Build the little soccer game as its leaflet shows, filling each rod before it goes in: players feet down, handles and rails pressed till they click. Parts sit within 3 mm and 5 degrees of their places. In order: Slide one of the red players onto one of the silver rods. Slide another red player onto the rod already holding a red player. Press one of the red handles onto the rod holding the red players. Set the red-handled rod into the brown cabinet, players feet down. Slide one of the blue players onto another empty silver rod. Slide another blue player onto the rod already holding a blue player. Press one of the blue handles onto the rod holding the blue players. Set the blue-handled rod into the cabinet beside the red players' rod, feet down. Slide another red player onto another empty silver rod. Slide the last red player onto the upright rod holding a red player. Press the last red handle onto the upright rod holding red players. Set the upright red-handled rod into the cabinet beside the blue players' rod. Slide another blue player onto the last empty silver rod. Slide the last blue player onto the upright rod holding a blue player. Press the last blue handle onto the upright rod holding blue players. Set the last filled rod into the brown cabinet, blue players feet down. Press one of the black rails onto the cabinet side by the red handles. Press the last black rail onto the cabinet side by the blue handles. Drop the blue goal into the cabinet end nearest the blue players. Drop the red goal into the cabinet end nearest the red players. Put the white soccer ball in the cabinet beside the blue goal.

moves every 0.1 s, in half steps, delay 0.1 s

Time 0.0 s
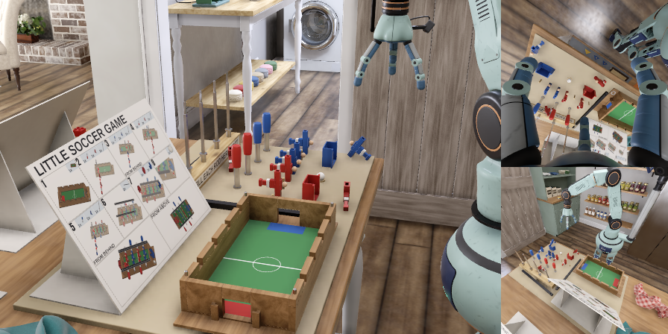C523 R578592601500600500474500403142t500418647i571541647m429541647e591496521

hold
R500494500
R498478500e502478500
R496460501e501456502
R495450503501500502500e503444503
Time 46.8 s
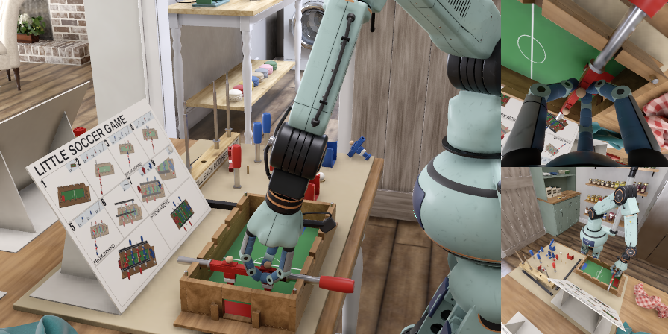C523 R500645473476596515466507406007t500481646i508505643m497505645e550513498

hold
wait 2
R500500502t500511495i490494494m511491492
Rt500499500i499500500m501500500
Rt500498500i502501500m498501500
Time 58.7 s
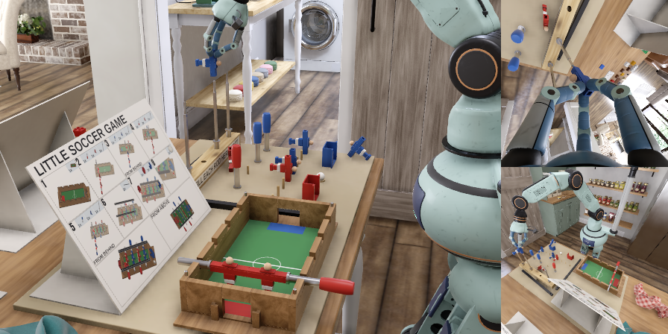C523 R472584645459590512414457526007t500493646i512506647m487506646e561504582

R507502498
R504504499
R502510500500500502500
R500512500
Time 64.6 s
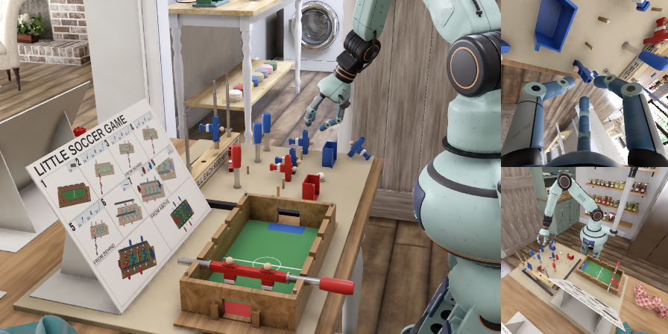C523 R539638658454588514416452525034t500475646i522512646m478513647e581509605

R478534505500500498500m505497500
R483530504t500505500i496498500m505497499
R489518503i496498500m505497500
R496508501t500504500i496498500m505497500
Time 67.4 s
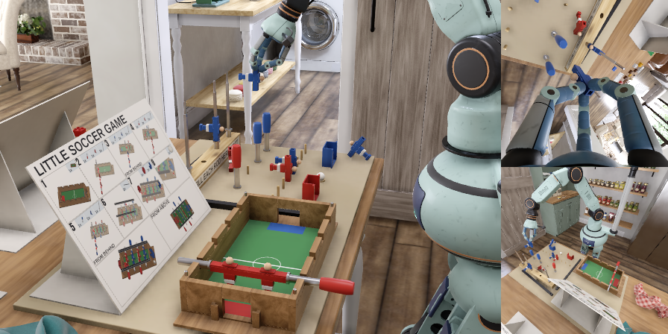C523 R498594650453588507416453526007t500493645i514507645m489505646e573497584

R400456481504502493500i489496495
R405470484505504495500
R428486490503504497500m511496494
R456496495502504499500
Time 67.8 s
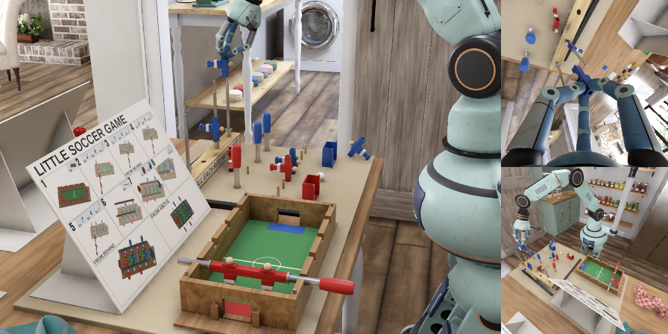C523 R477585646458590510413457526007t500493645i514507645m489505646e564501582

R480500499
hold
R500500500
Rt500504498
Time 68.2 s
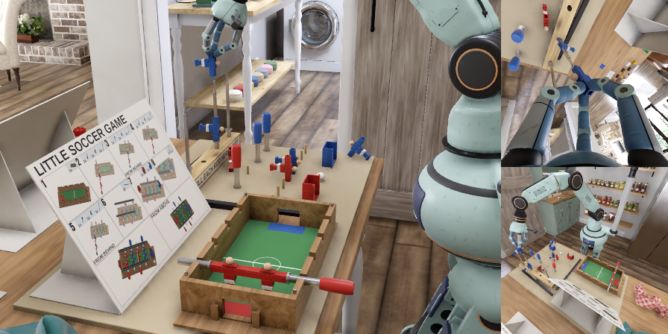C523 R471584645459591512414458527007t500493645i514507645m489505646e560504582

hold
R504500501501496502500
R510502502503494505500m511497494
R508506502
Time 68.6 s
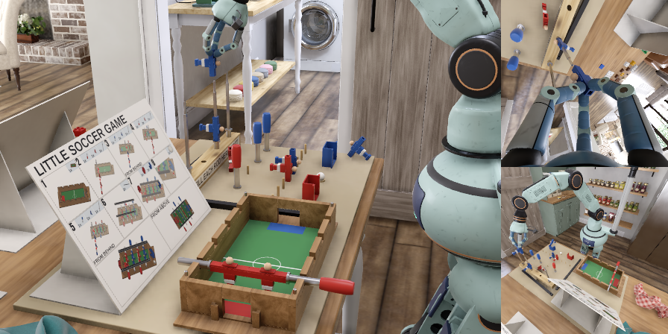C523 R472584645458590512414456525007t500493645i514507645m489505646e560504582

R502508500
R498510500
R500512500
R502516500
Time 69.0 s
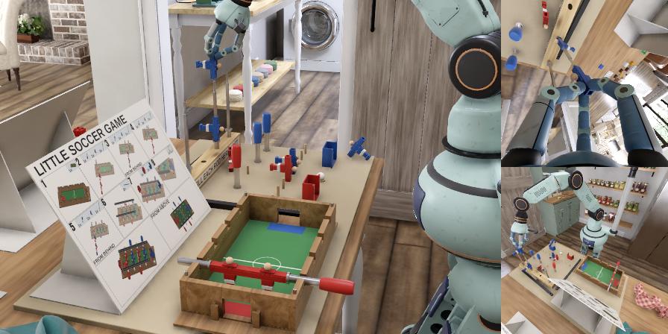C523 R472586645457589512414455524007t500493645i514507645m489505645e561503582

R502516500
R500510500t500503499
hold
hold
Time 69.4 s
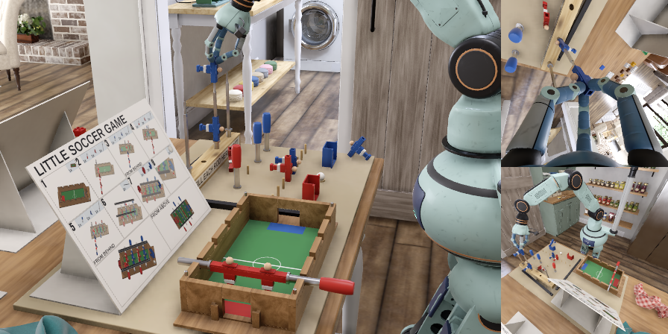C523 R473589645457589512414455524007t500493645i514507645m489505645e561504583

hold
R500508500
R500518500498498500500
R498536500
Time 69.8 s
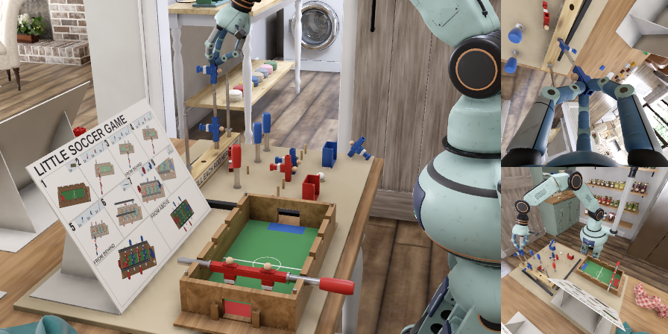C523 R472590645457589512414455524007t500493646i514507645m489505645e561504583

R498550500499498498500
R498562500
R500570500
R500564500
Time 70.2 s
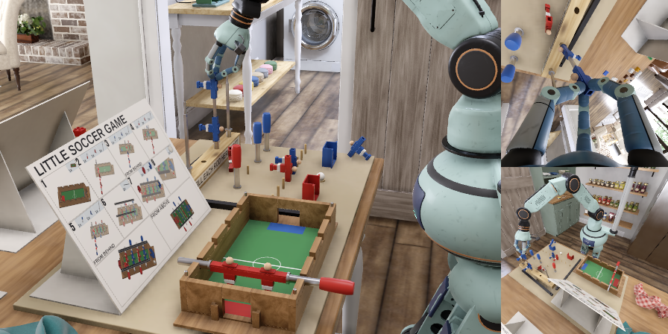C523 R472601645458590510413457523007t500493646i514507645m489505645e558508585

R500554500m512497494
R500536500
R500520500t500502499i491497496m509498496
Rt500501500i497499499m503499499
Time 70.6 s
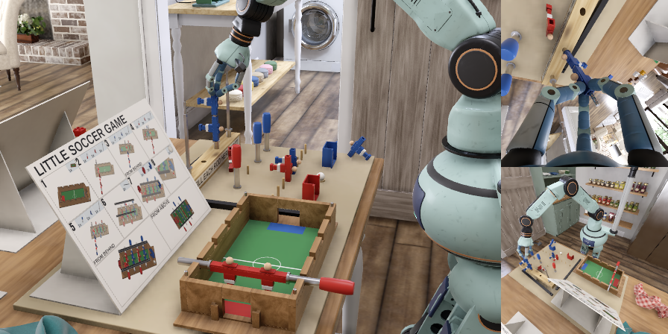C523 R472612645458590510413457523007t500493646i514507645m489505646e555512588

Rt500499500i501501500m499501500
R500500500t500497500i503502500m497502500
Rt500495500i504502500m496502500
Rt500484500i511507500m489507500
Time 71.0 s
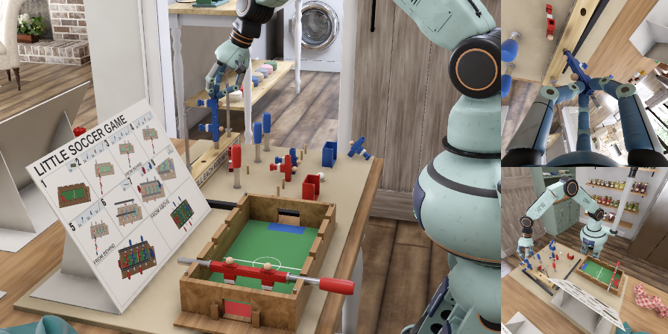C523 R472612645458590510413456523014t500490646i517509646m486507646e555513588

Ri508505501m492506501
Rt500489501i503503501
Ri499500501
Ri498499500
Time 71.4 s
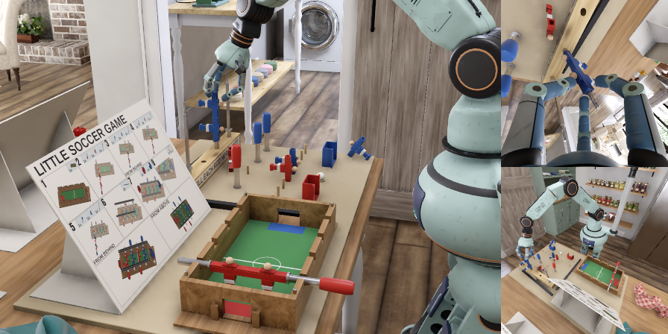C523 R472612645458590510413456523035t500475647i523513647m478512647e555513588

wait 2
R507496498
R516492496
R533486492
R549486488499502498500t500494500i504503500m496503500
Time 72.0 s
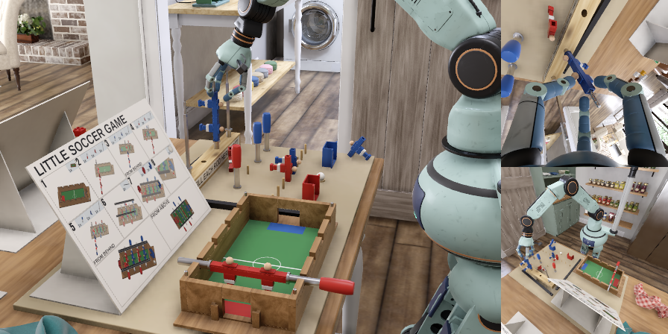C523 R474611645458590510413456523034t500475647i522513647m478512647e557510587

R563498487498502493500i505503500m495503500
R575518490497502489500
R577542497498504485500
R570562501496504483500
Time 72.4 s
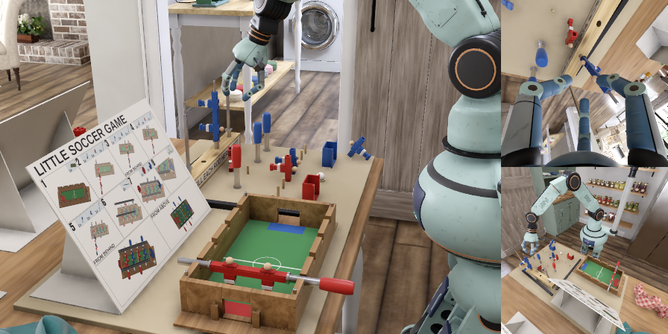C523 R487611643461592510412460525044t500470647i526515647m474515647e562505585

R557574504496502484500
R544576505495502486500
R528558505497502489500
R516536504
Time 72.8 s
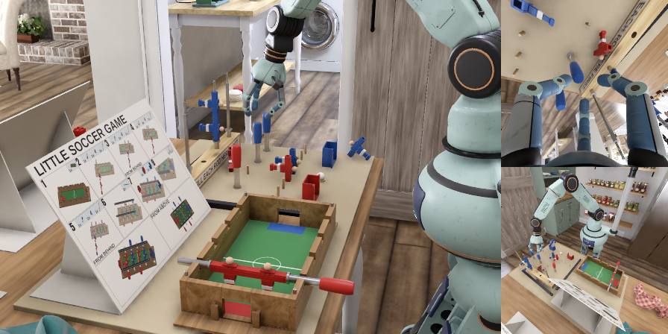C523 R500626643472596508409471528046t500469647i527516647m473515647e561509590

R506516501
R502506499500500498500
hold
hold
